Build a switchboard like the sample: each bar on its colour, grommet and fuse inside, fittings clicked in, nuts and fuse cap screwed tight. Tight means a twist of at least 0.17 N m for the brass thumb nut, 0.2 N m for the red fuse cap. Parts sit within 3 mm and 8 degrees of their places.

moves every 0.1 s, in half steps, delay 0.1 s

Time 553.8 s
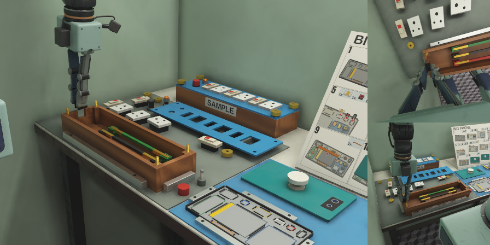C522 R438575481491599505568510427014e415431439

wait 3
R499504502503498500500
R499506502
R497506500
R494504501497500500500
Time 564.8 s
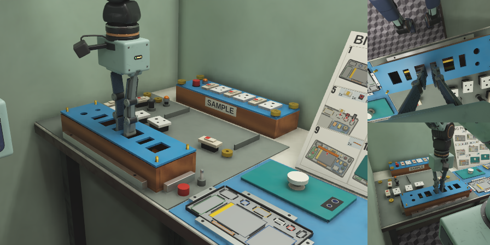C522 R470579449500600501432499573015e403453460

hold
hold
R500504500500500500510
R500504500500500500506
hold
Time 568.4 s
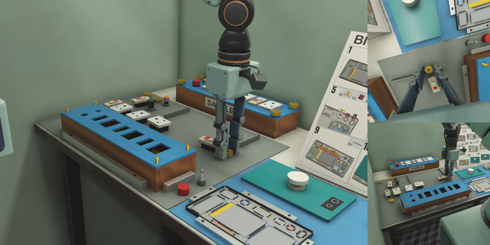C522 R524590448500600499427500432029e454466455

R500500500500500500486
hold
hold
hold
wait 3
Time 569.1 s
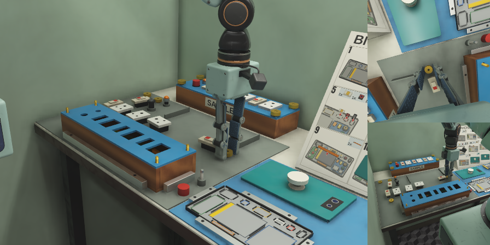C522 R524590448500600499427500432025e454466455

hold
hold
hold
R500484500
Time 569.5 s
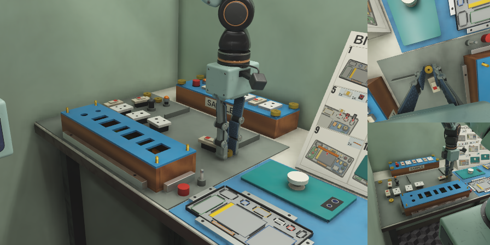C522 R524590448500600499427500432023e454466455

R498468499500498500500
R491458491500484500500
R481458482500466500500
R468460469500440500500
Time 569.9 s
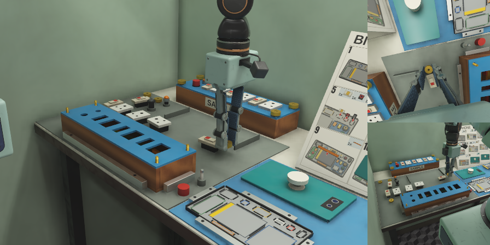C522 R522583447501600500433500426023e452462453

R456462459500416500500
R446462452499402502500
R443462449499398502500
R445462450499398502500
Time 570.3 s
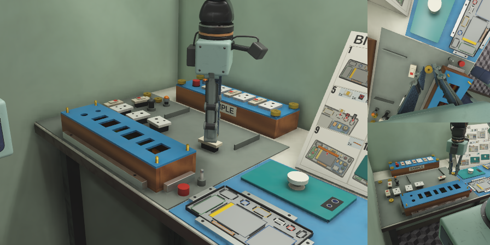C522 R512575438501600500490500401023e448447444

R448466453499404502500
R461482462499426502500
R475500477499452502500
R488512489499476502500
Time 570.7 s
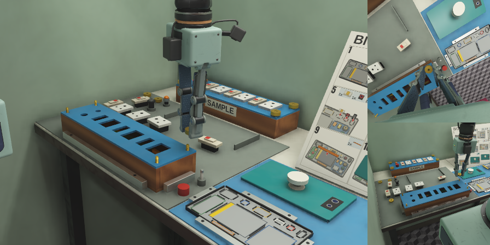C522 R503569428501600500550500413023e444434431

R497516498
R498514499
R500508500500500500500
hold
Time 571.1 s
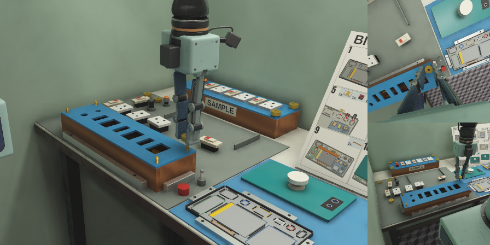C522 R502572428501600500555500417023e445434430

hold
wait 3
R500502500
R503504500
R503508500
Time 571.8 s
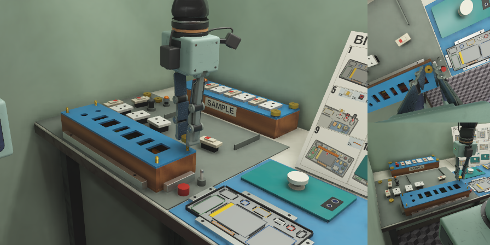C522 R502573428501600500555500417023e446434430

R500510500
hold
R500502500
hold
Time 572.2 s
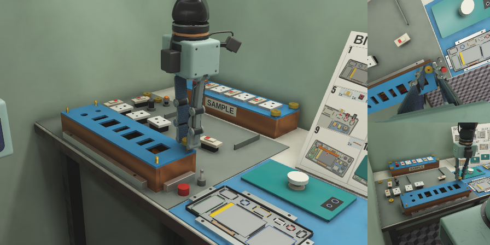C522 R502574428501600500555500417023e447435431

hold
R500506500
R500512500
R500510500
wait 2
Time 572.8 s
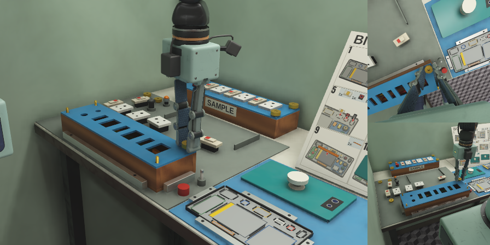C522 R502576428500600500556500417023e448436431

R500500500500546500500
R500502500500590500500
R500502500500606500500
R500502500500608500500
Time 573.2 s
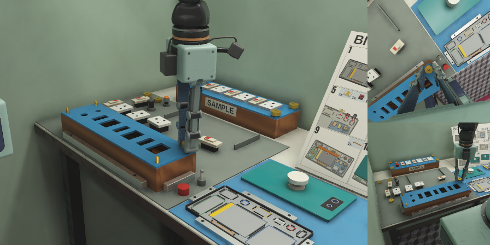C522 R502576428501600500526500403023e446438435

R500502500500608500500
R500502500500608500490
R500502500499608502500
R500502500499608502500
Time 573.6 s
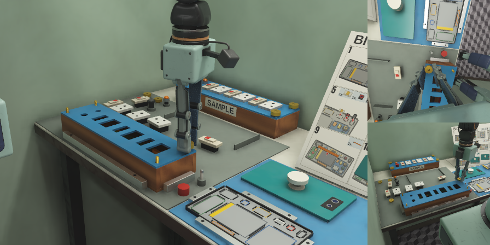C522 R502576428501600500448500415023e442443443

R500502500498610499500
R500502500498608499500
R501502498500608500500
R501502498500608500500
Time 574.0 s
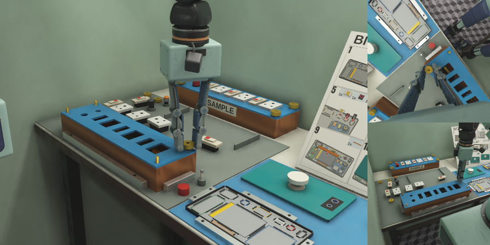C522 R502576428501600500402501479023e439449451

R500502497499608502500
R500502497499610502500
R500502497500608500500
R500502497500608500500
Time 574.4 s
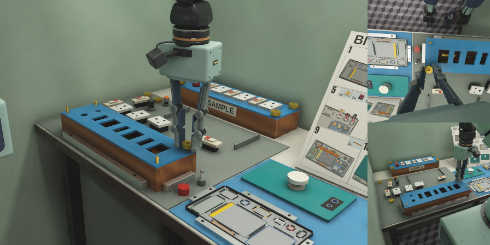C522 R502576428500600500418500557023e436456457

R501502498499608502500
R501502498499608502500
R500502497500608500500
R500502497500600500500
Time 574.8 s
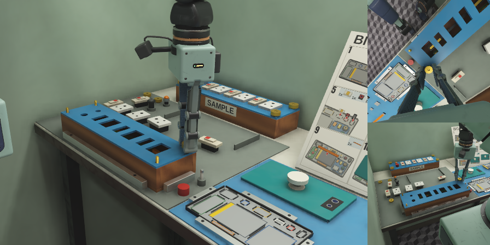C522 R502576428500600500485500599023e434462462

R501502498500564500500
hold
hold
R501502498500500500500
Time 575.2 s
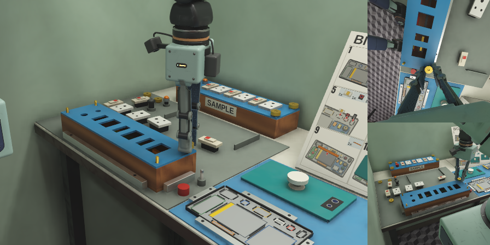C522 R502576428500600500532500595022e433465464

hold
R501502498500500500510
R501502498500500500507
hold
hold
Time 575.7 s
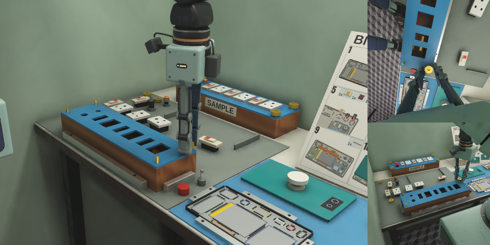C522 R502576428500600500532500595033e433465464

R497500500500492500500
R498500499500452500500
R500500500500408500500e505482489
R502500501500388500500
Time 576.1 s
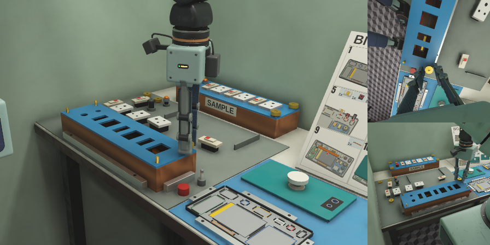C522 R502576428500600500518500598030e434464463

R499500502500386500500
R500500500500386500500
R498500499500386500500
R500500500500386500500
